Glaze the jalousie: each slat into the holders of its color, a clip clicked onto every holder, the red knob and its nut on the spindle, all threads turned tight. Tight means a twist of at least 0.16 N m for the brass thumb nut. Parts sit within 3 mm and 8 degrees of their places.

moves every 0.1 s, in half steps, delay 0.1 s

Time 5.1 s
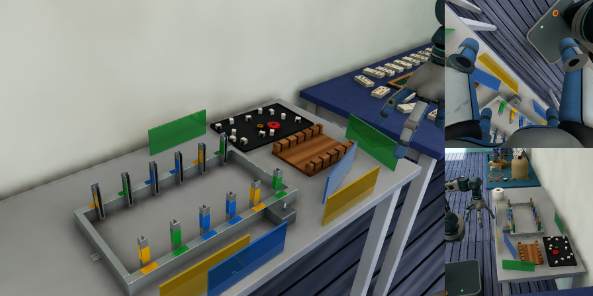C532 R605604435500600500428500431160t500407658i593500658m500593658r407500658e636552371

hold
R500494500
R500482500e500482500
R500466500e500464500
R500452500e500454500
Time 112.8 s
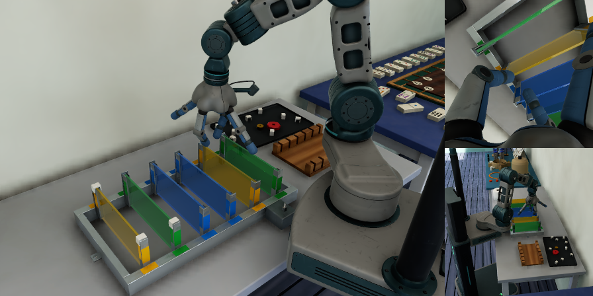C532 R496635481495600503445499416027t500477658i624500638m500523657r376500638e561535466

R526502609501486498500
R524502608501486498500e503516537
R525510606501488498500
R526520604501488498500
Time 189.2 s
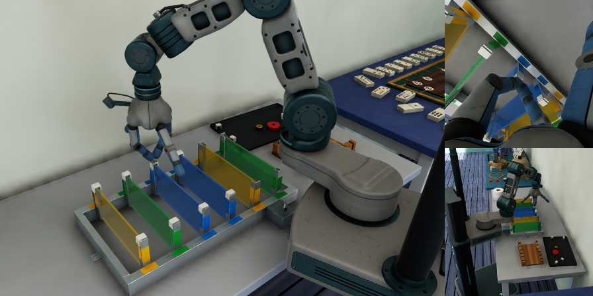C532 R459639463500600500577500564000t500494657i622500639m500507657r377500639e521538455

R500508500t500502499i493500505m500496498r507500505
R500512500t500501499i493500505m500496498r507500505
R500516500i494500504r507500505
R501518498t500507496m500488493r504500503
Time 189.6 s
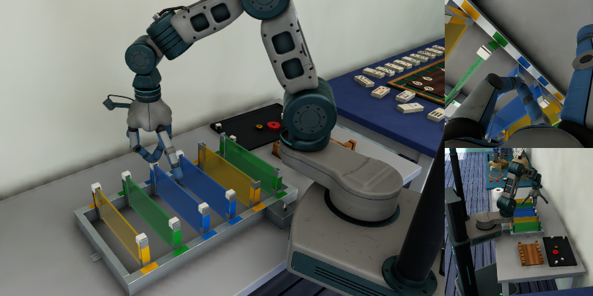C532 R459641463500600500577500564000t500493657i614500646m500508658r386500646e521539455

R500524500t500519488m500472480
R500528500t500529479i496500503m500460464r504500502
R498530499t500529478i495500503m500459462r505500503
Rt500529478i494500504r507500504
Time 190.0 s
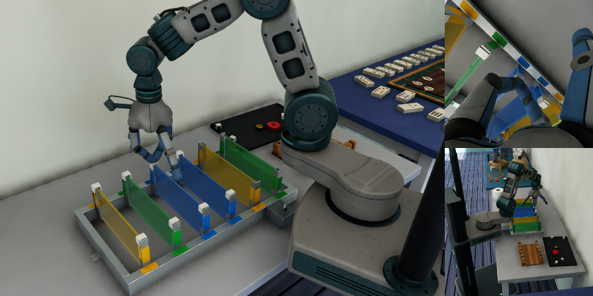C532 R459641463499600500577501564000t500494656i609500649m500506656r391500650e520539456

R498530499i493500504m500459463r508500504
Ri493500504
Ri494500503r505500503
R498522499r503500502
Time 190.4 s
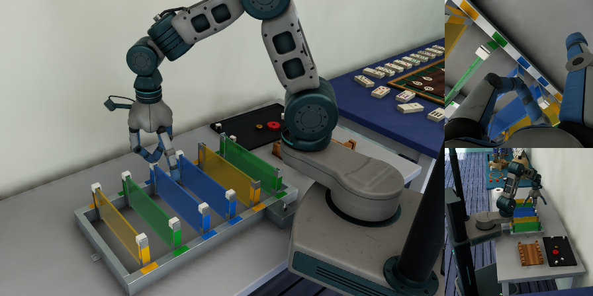C532 R459641463499600500577501564000t500494656i602500654m500506656r399500654e520539456

R499508497
R499498497t500526481i501500499m500463468r499500499
R499488497t500511492i512500493m500480485r488500493
R502480504500496500500t500492500i519500489m500505499r479500487
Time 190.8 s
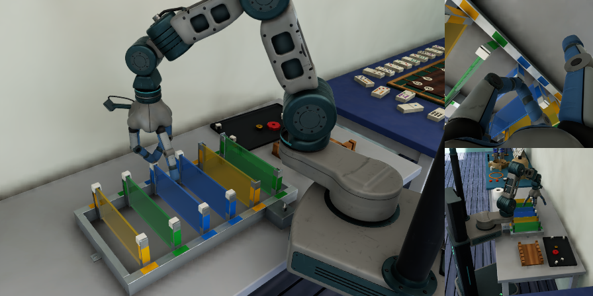C532 R459641463500600500577500564000t500494656i598500655m500506656r402500656e521539455

R509476513500490500500t500483502i518500488m500517502r481500488
R520480529500482500500t500485502i514500490r486500490
R534484547500472500500i509500492m500513502r491500492
R546488562500466500500
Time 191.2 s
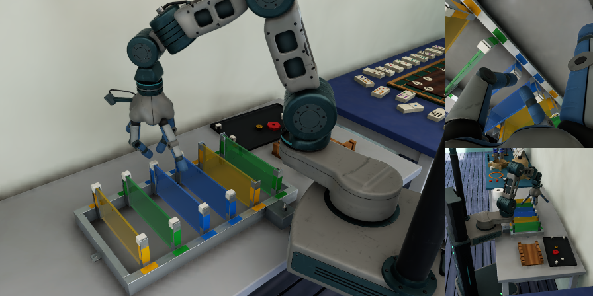C532 R461637466500600500572500569018t500480657i618500643m500518657r381500643e524538456

R549492569500464500500r497500497
R549498569500464500500
R549502569500464500500i501500499
R549506569500464500500e532502535
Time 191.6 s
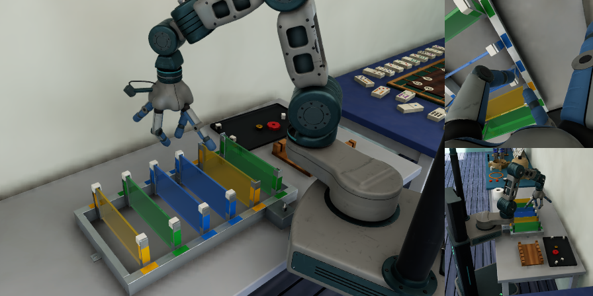C532 R471635480500600500552500586027t500477657i623500639m500523657r376500638e533536462

R549510569501464498500e530504535
R549514569501464498500
R548516566500464500500
R548518566500464500500
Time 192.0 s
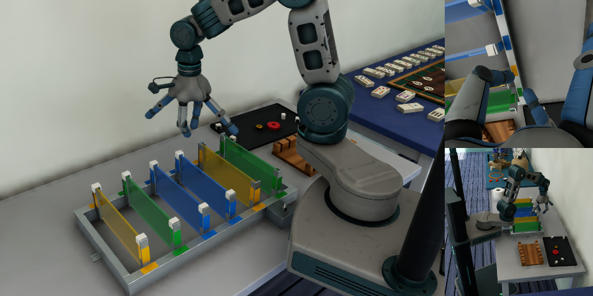C532 R482637494500600500527500596027t500477657i624500638m500523657r376500638e539537469

R548518566500464500500
R546520565500464500500
R546522565500464500500
R546526565500464500500
